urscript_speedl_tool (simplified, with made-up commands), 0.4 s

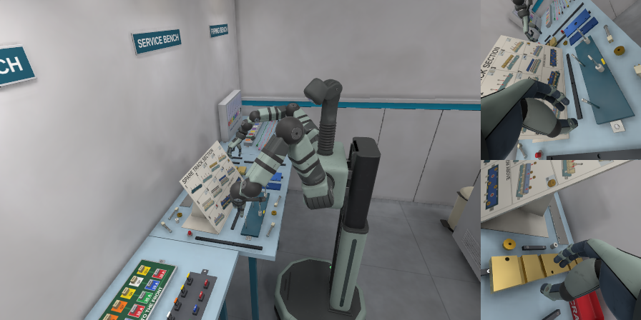R -75 732 1400, 2 100 0, -92 2 -39, 39, tips 13 12 105, 20 62 105, 5 65 105, -9 33 56. L -39 709 847, 0 100 0, 17 0 -99, 23, tips 12 -22 105, 20 -57 105, 6 -57 105, -9 -34 55. Base. Camera 842, -3 48 88, 100 6 0

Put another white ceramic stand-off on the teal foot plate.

right: speedl(in_tool([-0.006, 0.258, 0.107, -0.02, -0.01, -0.38]), a=5)
right: rq_move(170)
right: set_thumb([0.000, 0.004, 0.000])
right: set_index([0.000, 0.000, 0.000])
right: set_middle([0.000, -0.007, 0.000])
right: set_ring([0.000, 0.000, 0.000])
left: speedl(in_tool([-0.182, 0.163, -0.028, -0.01, 0.02, -1.19]), a=5)
left: rq_move(184)
left: set_thumb([0.000, 0.000, 0.000])
left: set_index([0.000, 0.000, 0.000])
left: set_middle([0.000, 0.000, 0.000])
left: set_ring([0.000, 0.000, 0.000])
set_base([0.000, 0.000, 0.000])
